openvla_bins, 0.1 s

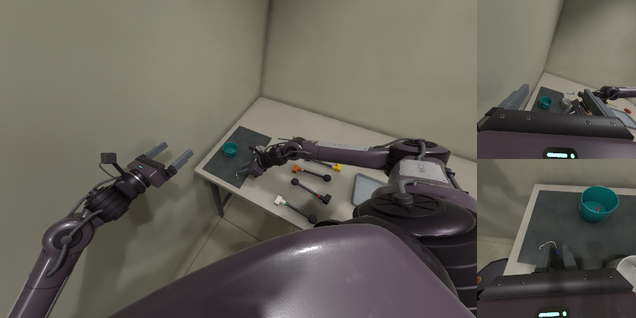R 25 50 766, -63 31 72, 30 -75 59, 23. L -195 -29 489, 51 -64 58, 84 23 -49, 110. Camera 662, 0 -61 -79

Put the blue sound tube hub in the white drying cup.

127 129 130 128 128 128 53 128 128 128 128 128 128 255
